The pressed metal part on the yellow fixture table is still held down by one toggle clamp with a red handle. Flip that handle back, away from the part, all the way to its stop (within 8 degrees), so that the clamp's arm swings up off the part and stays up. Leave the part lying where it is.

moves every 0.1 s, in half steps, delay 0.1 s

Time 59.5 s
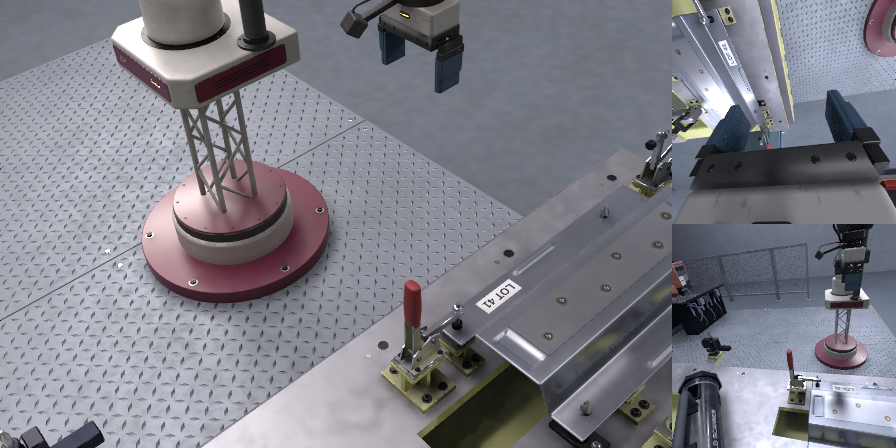C543 R518641477500600500436500577094e442514590

hold
R497504494500494500500
R490510485498484502500
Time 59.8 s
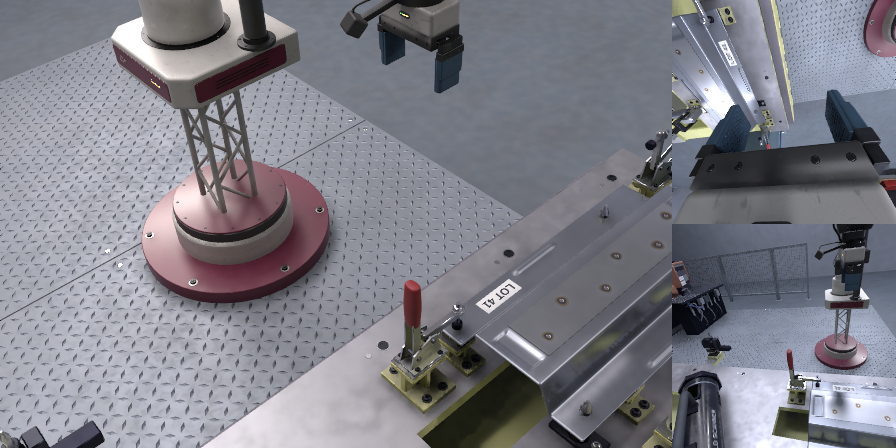C543 R518641477500600500435500576094e442514590

R483518474498476502500
R480522466496468502500
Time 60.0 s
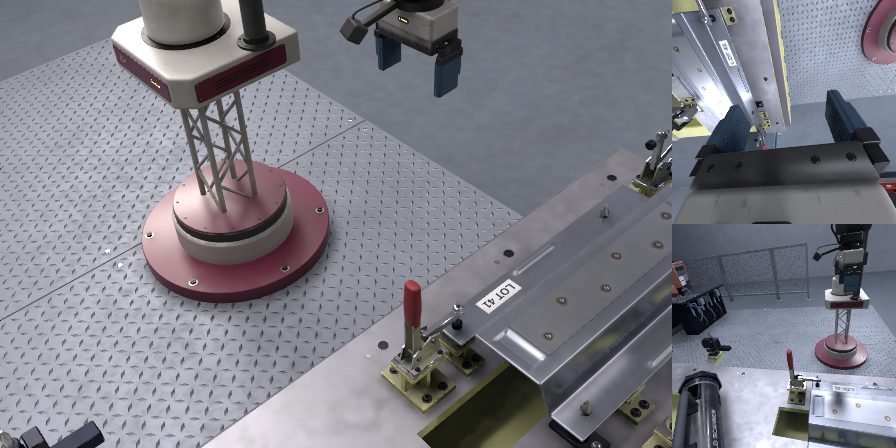C543 R516643474499600499428500570094e442515588

R475524461496462502500
R475524461496462502500
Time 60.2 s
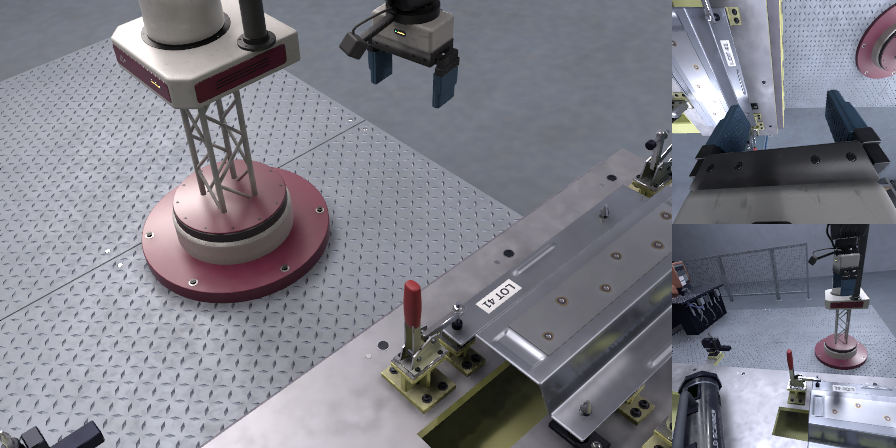C543 R515645471498600498421500562094e442516586

R475526461496462502500
R477526461496462502500
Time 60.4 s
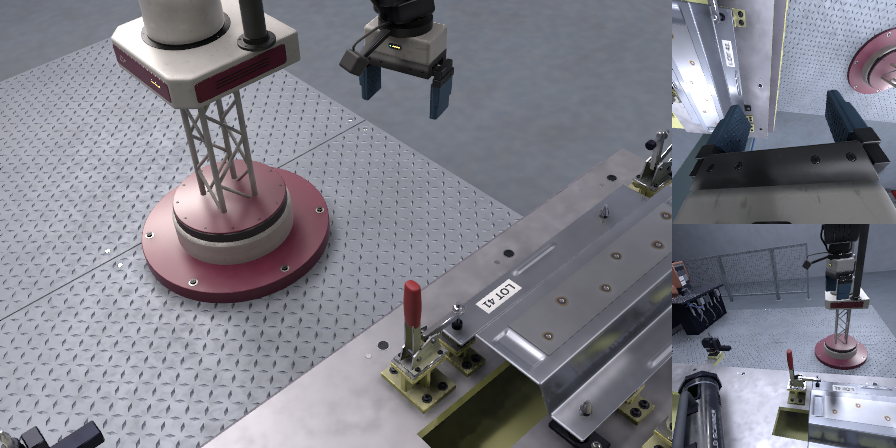C543 R512648467498600497414500550094e442517584

R475524459494462503500
R475524459494462501500
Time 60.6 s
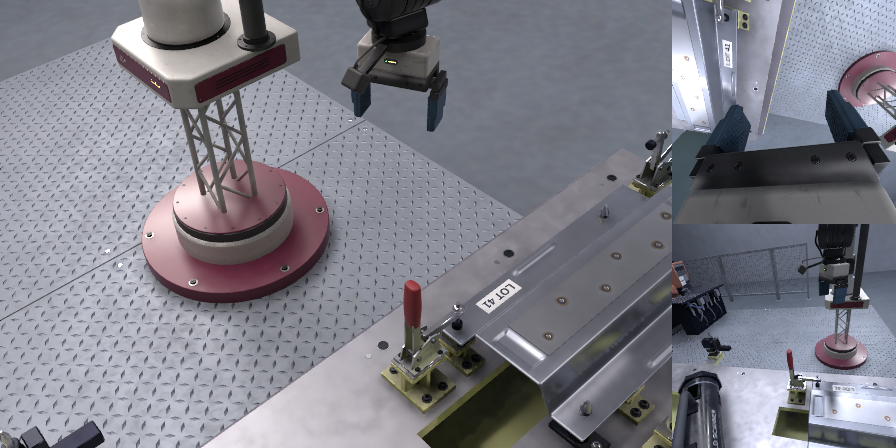C543 R509651461498600494406500534094e442520579

R477524461496462500500
R477526463496462500500
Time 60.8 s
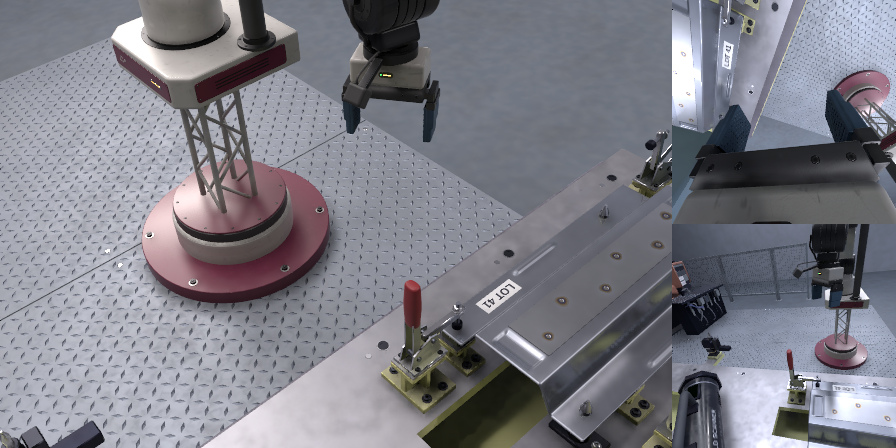C543 R506653457499600492402500520094e441521577

R477526463494462501500
R477524463494462501500
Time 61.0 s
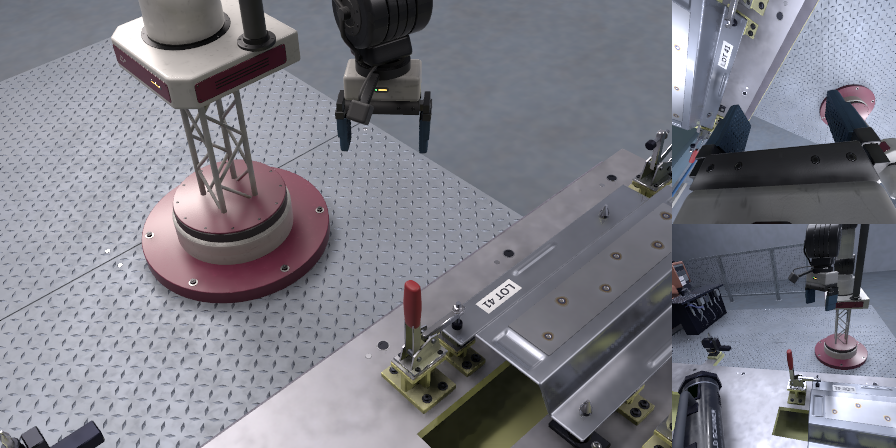C543 R504656453500600490400500506094e441523574

R479522464494462501500
R479522464494462501500
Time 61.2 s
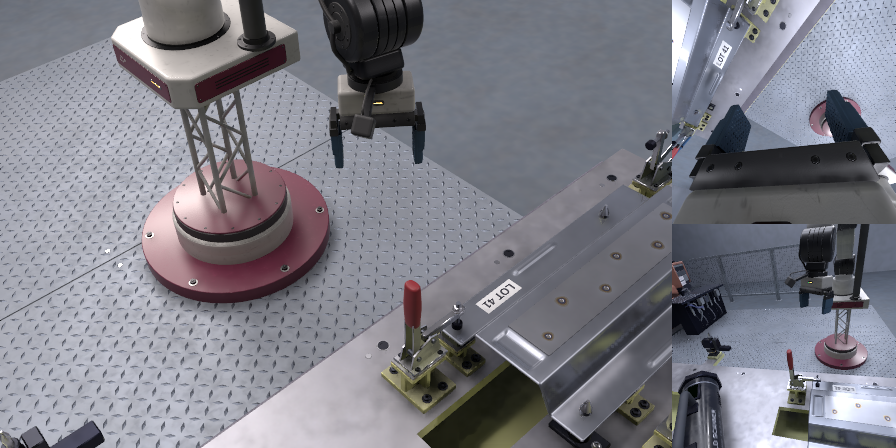C543 R502658450501599489400500495094e440524573

R479522464496462499500
R480522466496464499500
